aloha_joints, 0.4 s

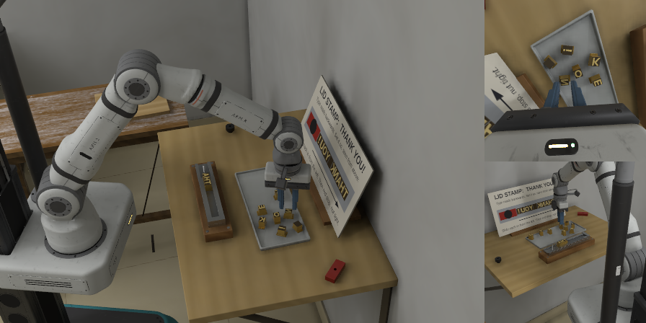R joints -9 31 94 0 55 -80, 618 85 50, 0 0 -100, -100 1 0, 22. Torso joints 413. Camera 725 -1154 1242, -13 75 -64, 99 13 -5
[-0.153, 0.547, 1.636, -0.004, 0.959, -1.404, 0.20, 0.413]

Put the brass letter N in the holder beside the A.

[-0.155, 0.550, 1.642, -0.006, 0.948, -1.402, 0.20, 0.413]
